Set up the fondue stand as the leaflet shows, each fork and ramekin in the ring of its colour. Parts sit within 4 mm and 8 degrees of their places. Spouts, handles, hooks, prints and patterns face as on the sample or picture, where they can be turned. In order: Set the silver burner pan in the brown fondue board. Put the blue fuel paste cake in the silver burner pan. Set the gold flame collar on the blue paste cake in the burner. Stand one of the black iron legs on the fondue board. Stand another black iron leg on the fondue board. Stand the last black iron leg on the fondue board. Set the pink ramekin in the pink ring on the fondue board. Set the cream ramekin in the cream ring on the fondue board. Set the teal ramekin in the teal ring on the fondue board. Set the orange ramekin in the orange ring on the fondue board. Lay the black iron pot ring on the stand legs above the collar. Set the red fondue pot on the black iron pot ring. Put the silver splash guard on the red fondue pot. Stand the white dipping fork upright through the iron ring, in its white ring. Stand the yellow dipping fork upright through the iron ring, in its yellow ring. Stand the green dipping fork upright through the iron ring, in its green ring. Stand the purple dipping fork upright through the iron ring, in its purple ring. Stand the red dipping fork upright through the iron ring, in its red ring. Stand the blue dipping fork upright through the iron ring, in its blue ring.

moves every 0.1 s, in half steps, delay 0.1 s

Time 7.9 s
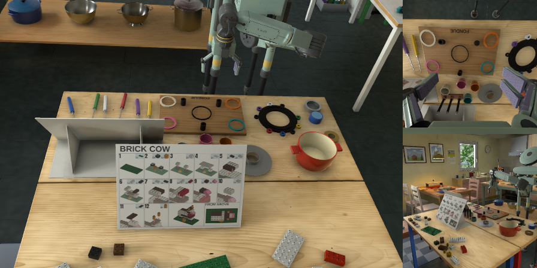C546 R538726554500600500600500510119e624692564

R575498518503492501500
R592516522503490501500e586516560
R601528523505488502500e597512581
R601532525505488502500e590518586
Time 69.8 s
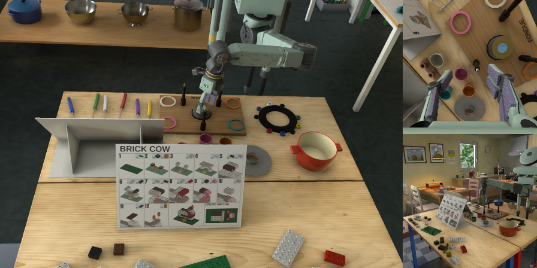C546 R526748523490599500553506585073e615702556

R517562447498522486500
R508576468498512490500
R505582481
R502574490
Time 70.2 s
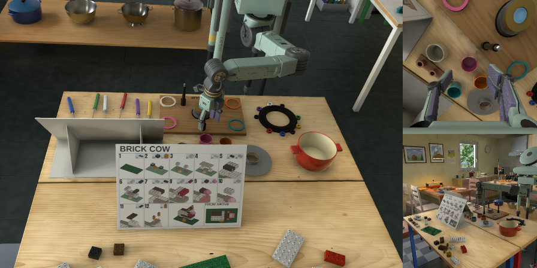C546 R530760511499600501566500575073e610707552

R501560497
R500532500
R500514500
hold
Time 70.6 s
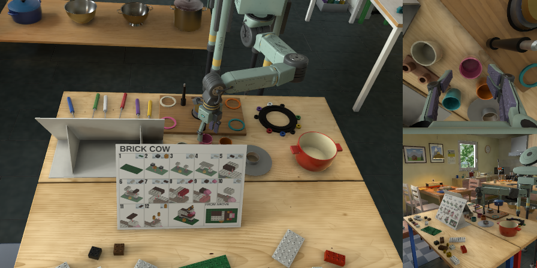C546 R530772510500600500566500575073e611713551

hold
R497512503
R499524507
R499534507
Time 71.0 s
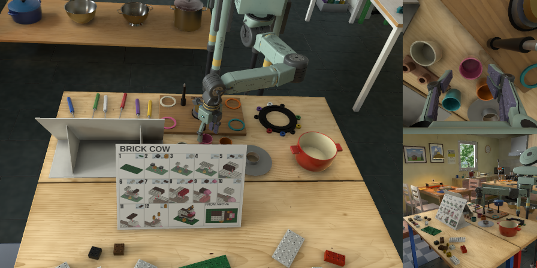C546 R530774510500600500566500575073e611714551

R501532502
R500530500
R500528500
hold
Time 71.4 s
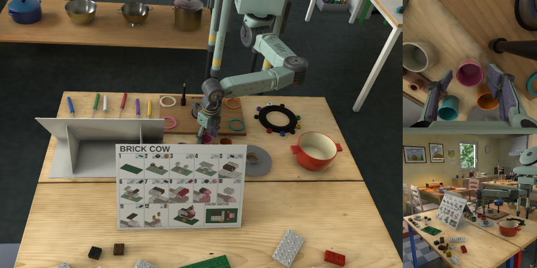C546 R530780511500600500566500575073e611716551

R498506501
hold
R500500500
R500500500500502500460
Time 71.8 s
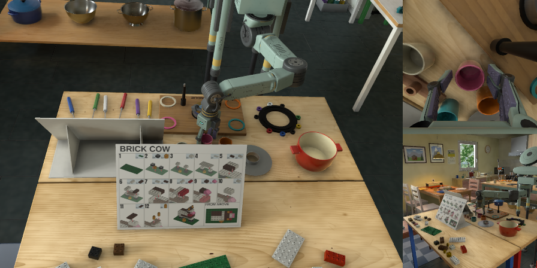C546 R530782511500600500566500575073e611718551

R500500500500502500460
R500500500500500500460
R500500500500500500460
R500500500500500500460
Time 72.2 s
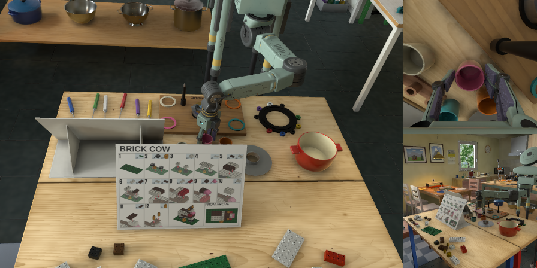C546 R530782511500600500566500575055e611718551

R500500500500500500490
R500500500500500500490
R500500500500500500490
R500498500
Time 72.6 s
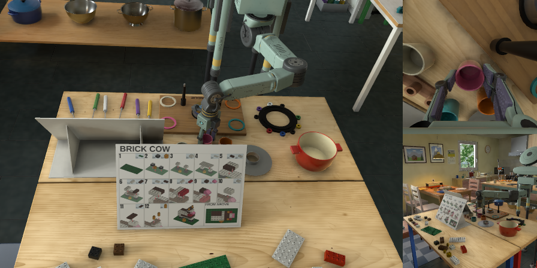C546 R530782511500600500566500575054e611718551

R500484500
R497464499
R490444498
R474432496
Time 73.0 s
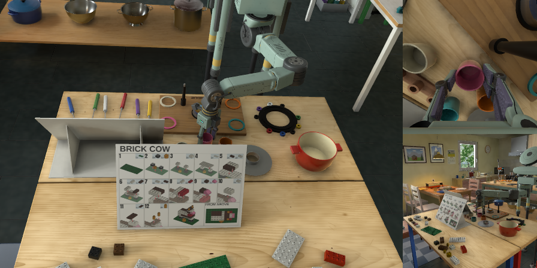C546 R529779511500600500566500575054e611716551

R445440493
R418460491
R400482499
R394494512
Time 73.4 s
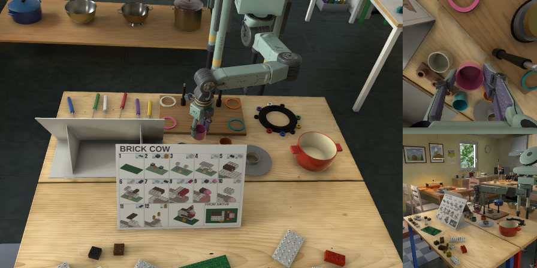C546 R519767510500600500566500575054e601711549

R400498535
R413498556
R428500576
R443502587
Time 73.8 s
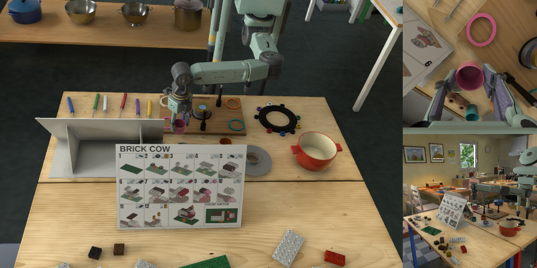C546 R497766518500600500566500575054e581710547

R462512579
R473522565
R484536539
R492538518
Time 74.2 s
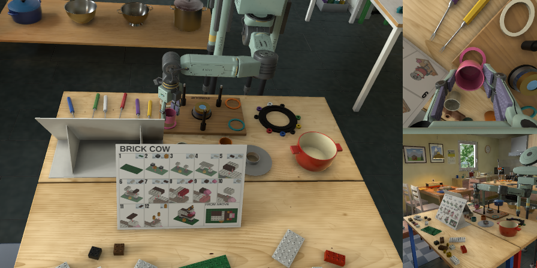C546 R489769533500600499566501575054e578710547

R500526504
hold
hold
R500498500
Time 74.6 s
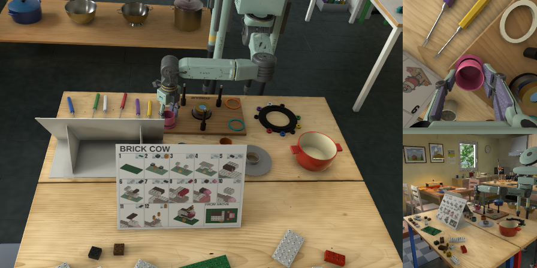C546 R489774534500600500566500575054e578712547

R500500500
R500506500500498500500
R500512500
R500516500
R500516500
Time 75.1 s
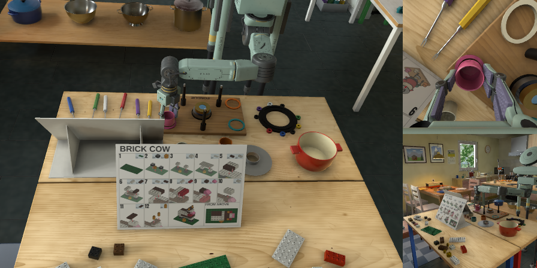C546 R489775534500600500566500576054e578713547

R500510500
R500504500
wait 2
R500500500501500502518
hold
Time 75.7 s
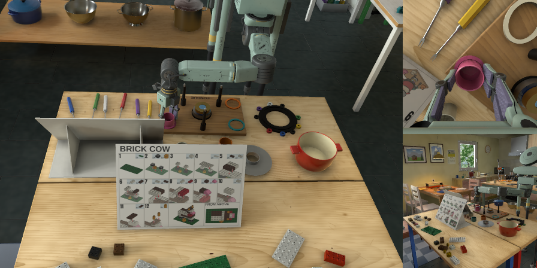C546 R489777534500600500566500576054e578714547

hold
hold
hold
hold
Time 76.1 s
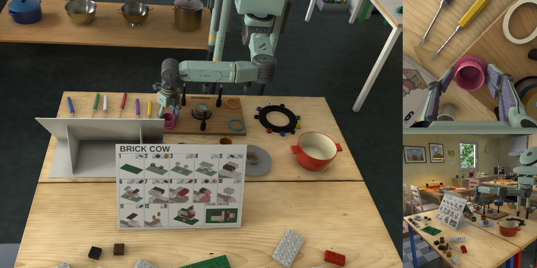C546 R489777534499600500566501576073e579714547

R500490500
R500472500
R502452495
R505440487
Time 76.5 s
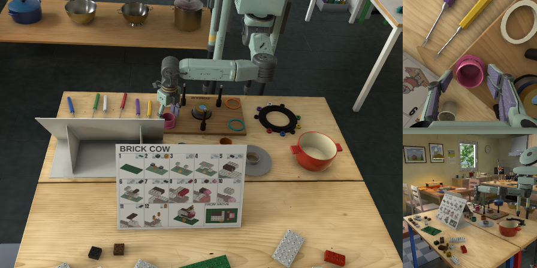C546 R489774534499600500566501575073e579713547

R516446465
R528466438
R537488417
R540498409
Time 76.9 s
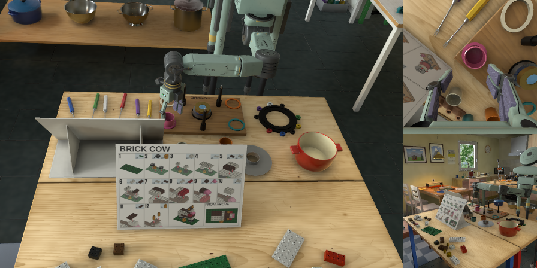C546 R493764525499600500566501576072e581708548

R542502409499500498500
R542502409
R537506417
R533514428
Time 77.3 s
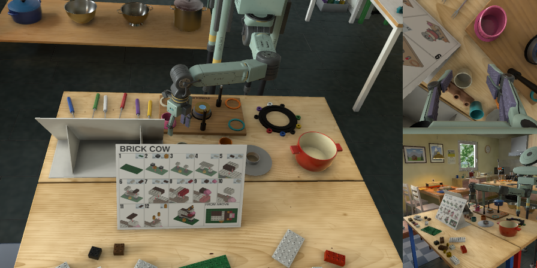C546 R502765504499600501566500575072e582710547

R524526444
R515540468
R505536487
R500520496
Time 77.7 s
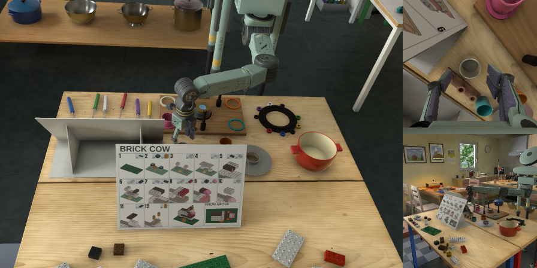C546 R506771496500600500566500575072e581714546

hold
hold
hold
R502512504
R500526506
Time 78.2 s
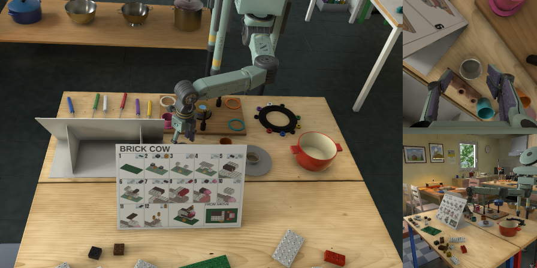C546 R506772496500600500566500575072e581715546

R502534504500502500500
R500534500
R500532500
R498528501
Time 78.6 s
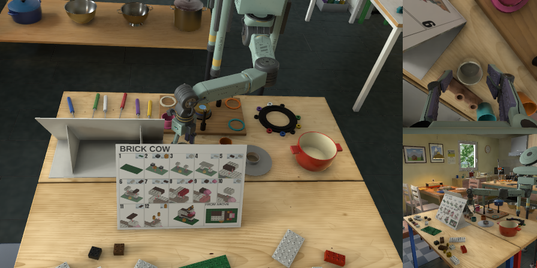C546 R506779497500600500566500575072e582718546

R500516500
hold
hold
hold
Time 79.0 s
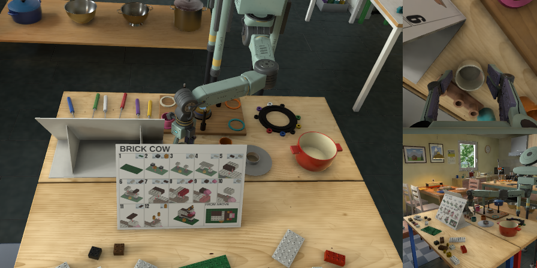C546 R506782497500600500566500575073e582719546

R500500500500500500460
R500500500500500500460
R500500500500500500460
R500500500500500500460
R500500500500500500460
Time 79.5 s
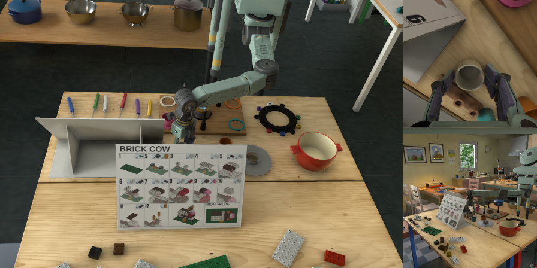C546 R506782497500600500566500575061e582719546

R500500500500500500460
R500500500500500500490
R500500500500500500490
R500498500500500500490
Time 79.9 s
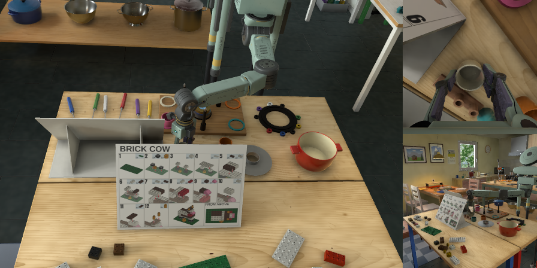C546 R506782497500600500566500575054e582719546

R500484500
R499464503
R496444510
R493432525
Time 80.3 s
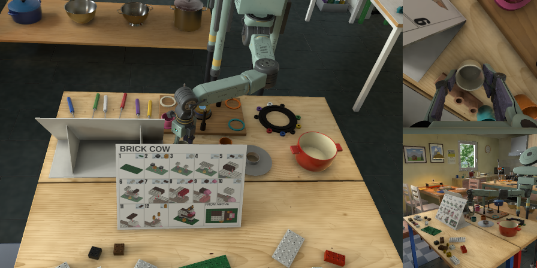C546 R506777497500600500566501575054e582716546

R489434550
R481442573
R476458592
R473470600
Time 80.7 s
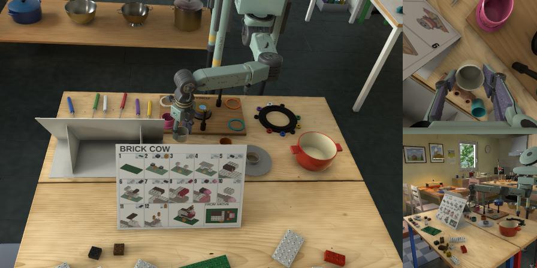C546 R503765507499600499566501575054e584710547

R472476605
R472478603e499488503
R471478601
R472480603
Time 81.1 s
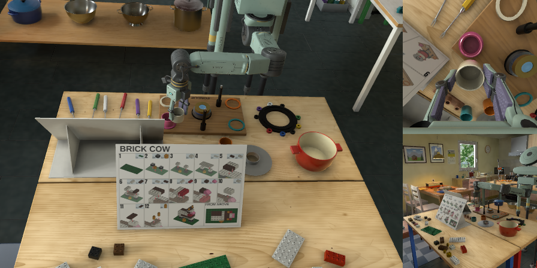C546 R498760527500600499566501575054e586706548

R472478603
R472478605
R472482603
R473492600
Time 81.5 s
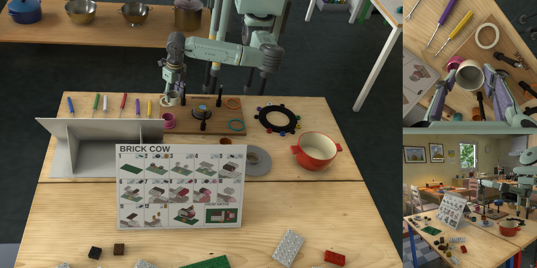C546 R492755549500600499566501575054e582702549

R475524586
R480556567
R488574540
R495572519
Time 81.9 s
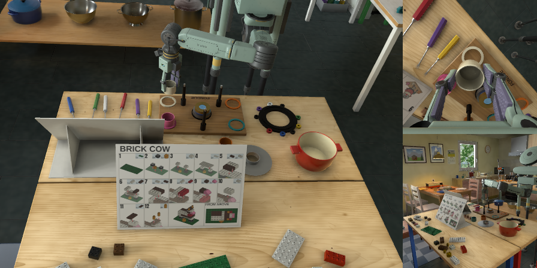C546 R487760567500600499566501575054e576701550

R499562507
R499546503
R500526500
R500510500
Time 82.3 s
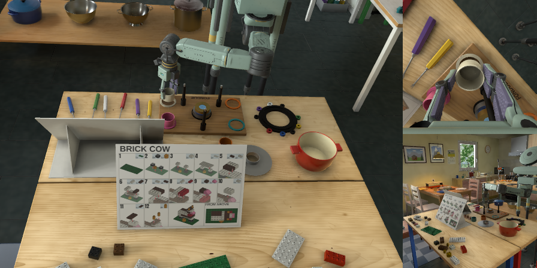C546 R486772569500600500566500575054e574707548

R500500500500498500500
hold
hold
R500506500
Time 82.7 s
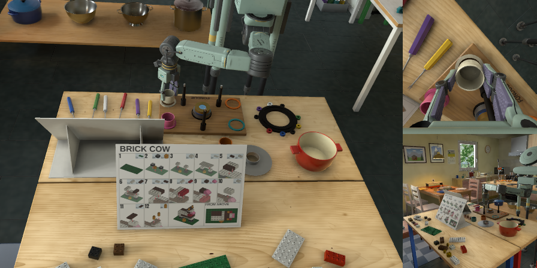C546 R486774569500600500566500575054e574708548

R500512500
R500516500
R500516500
hold
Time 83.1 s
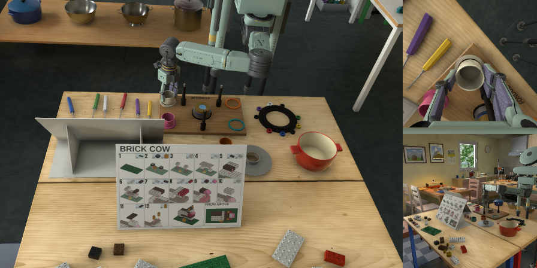C546 R486776569500600500566500575054e574709548

R500504500
hold
hold
R499500498500502500519
hold
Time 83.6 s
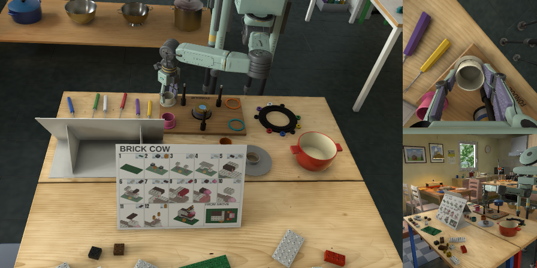C546 R486777569500600500566500575054e574709548

hold
hold
hold
hold
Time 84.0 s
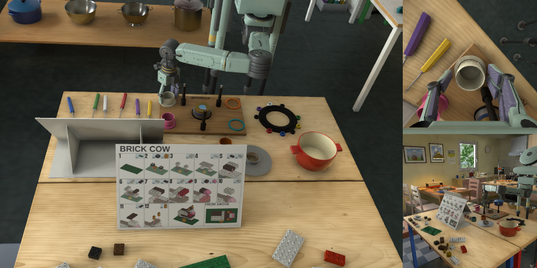C546 R486777569500600500566500575073e574709548

R500488500
R500468500
R502446499
R503428497
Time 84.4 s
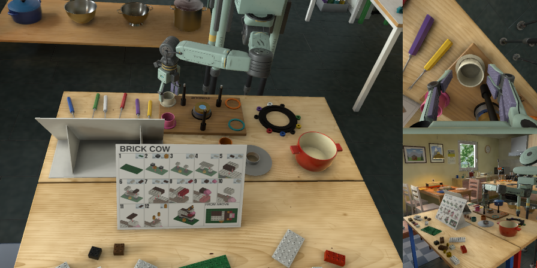C546 R486773569500600500566500575073e574708548

R504412483
R508408466
R513420443
R518442419
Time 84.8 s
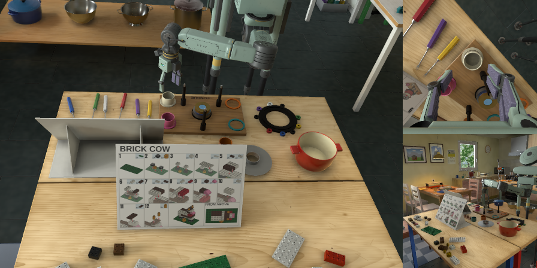C546 R488755564499600500566501575073e576700550

R521468405
R526488396
R530500394
R535502397
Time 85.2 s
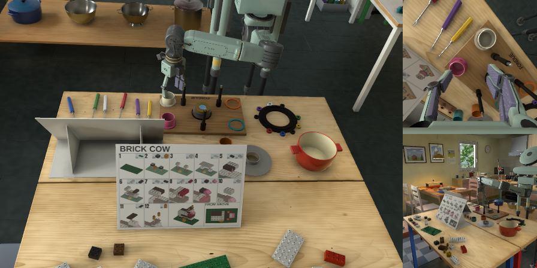C546 R492749545500600500566500575073e581699550

R539500397
R543502402
R549502406
R555502410
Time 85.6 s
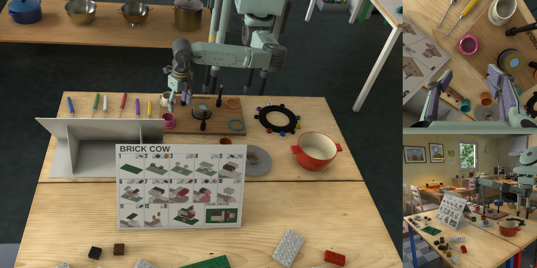C546 R502749521500600501566500575073e587702549

R561500412498498501500
R568500413
R572500418
R574502423
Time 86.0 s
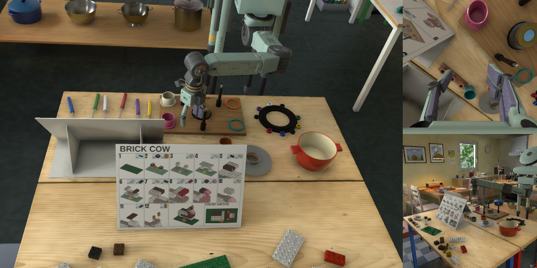C546 R514750505499600500566500575073e591704549

R579504426
R584506430
R581520436
R572544444
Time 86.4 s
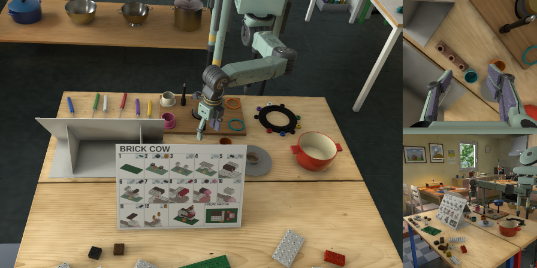C546 R532751489499600500566500575073e598706549

R557566455
R537576469
R519574483
R508566492
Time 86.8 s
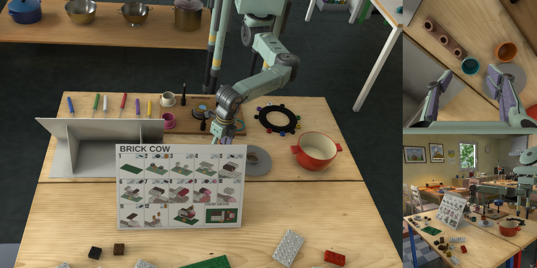C546 R541764482499600500566500575073e601711549

R502548499
R500524500
R500504500
hold
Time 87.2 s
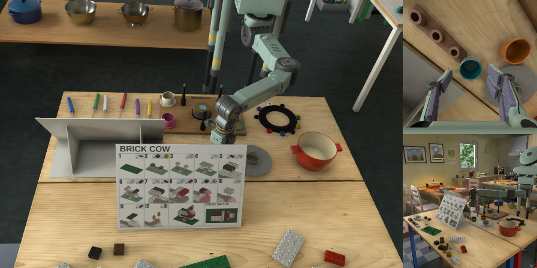C546 R542772481499600500566501575073e602716548

hold
R501512502
R500526504
R499534503
R499534503501500497500
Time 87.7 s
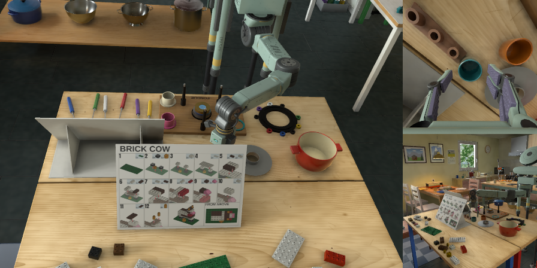C546 R542775482499600500566501575073e603718548

R500530500
R500526500
R500516500
R500506500
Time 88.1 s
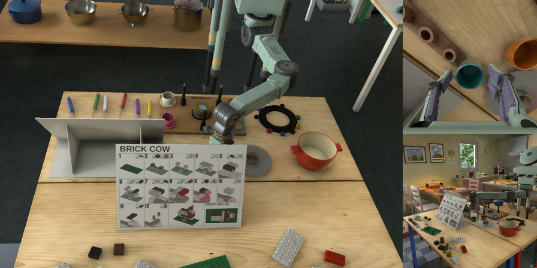C546 R541781482500600500566499575073e603721548

hold
hold
R500500500500500500460
R500500500500500500460
R500500500500500500460
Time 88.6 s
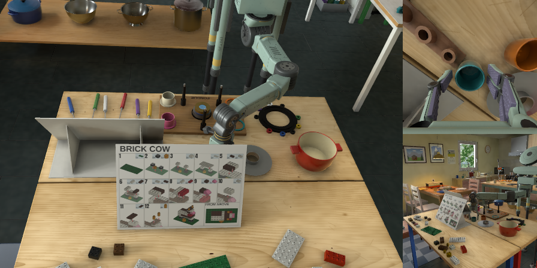C546 R541782482500600500566500575072e603721548

R500500500500500500460
R500500500500500500460
R500500500500500500490
R500500500500500500490
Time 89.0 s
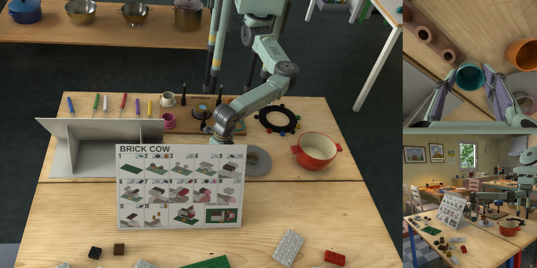C546 R541782482500600500566500575054e603721548

R500500500500500500490
R500490500
R500476500
R502456506
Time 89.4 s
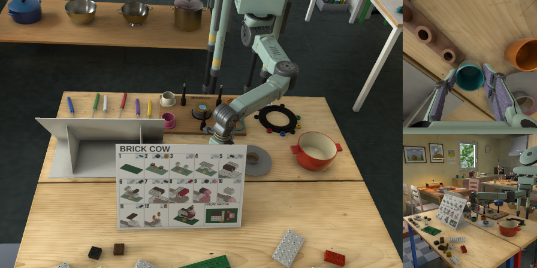C546 R542782482500600500566499575054e603721548

R505440513
R514438533
R523448560
R532466582501500502500
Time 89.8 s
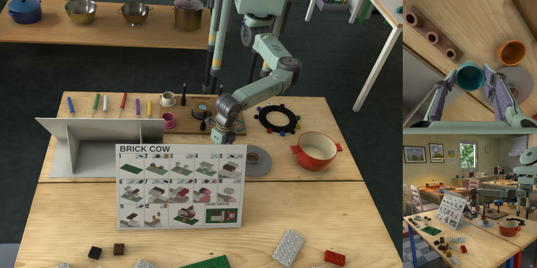C546 R543771485500600500566500575054e606715549

R536484591
R538496597
R537500599e575502538
R537500599
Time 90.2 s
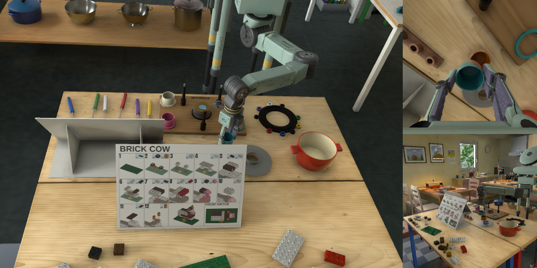C546 R550766503500600499566501575054e623711557

R536500597
R539500599
R536500597
R532508586
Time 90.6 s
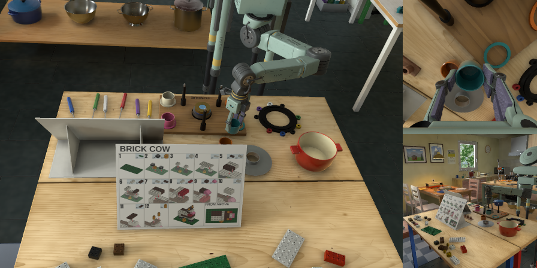C546 R557766523500600499566501575054e637711566

R526522573
R518532549
R511538526
R504532509
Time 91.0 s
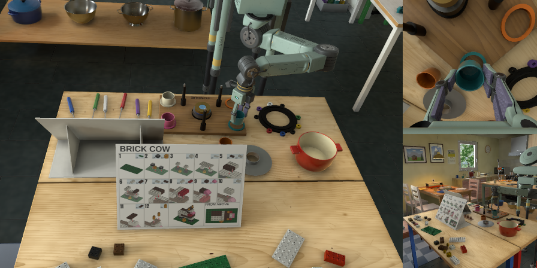C546 R563770538500600500566501575054e646713574

hold
hold
hold
R500500500
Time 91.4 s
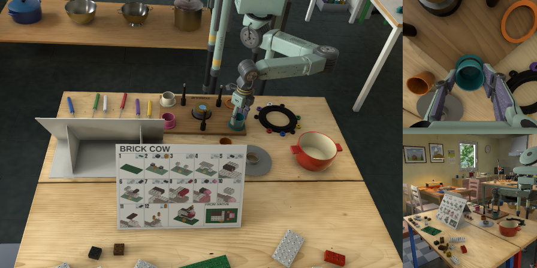C546 R564774539500600500566500575054e647715574

hold
R499504503
R499508503499500498500
R501512502
R500512500
